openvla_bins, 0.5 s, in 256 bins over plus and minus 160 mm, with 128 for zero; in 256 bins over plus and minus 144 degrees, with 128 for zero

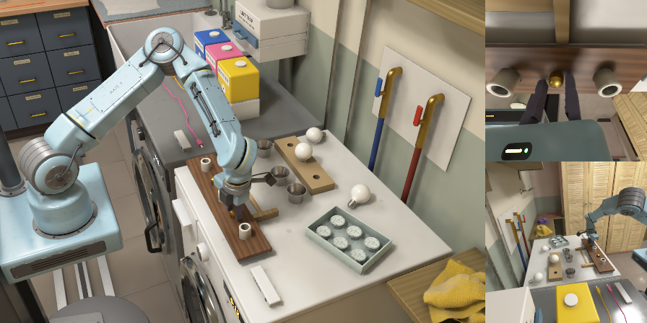R -14 134 1183, -1 80 61, 59 49 -64, 29. Base. Camera 883, 0 -79 -61

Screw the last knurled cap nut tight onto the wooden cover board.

132 122 136 128 84 94 104 128 128 128
